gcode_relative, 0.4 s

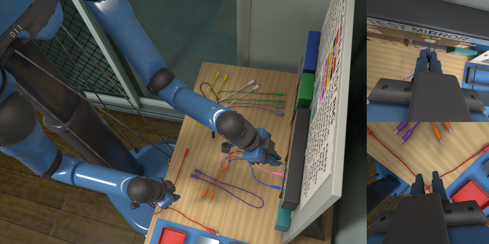R 320 -167 96, 18 23 -95, 78 -63 0, 20. L 630 -19 244, 58 0 -81, 0 -100 0, 8. Base. Camera 599 -380 1156, -27 41 -87, 95 28 -16

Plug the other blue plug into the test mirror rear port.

T2 G91 G1 X3.3 Y-0.7 Z-0.4 A0.1 B0.5 C0.5 S0.3
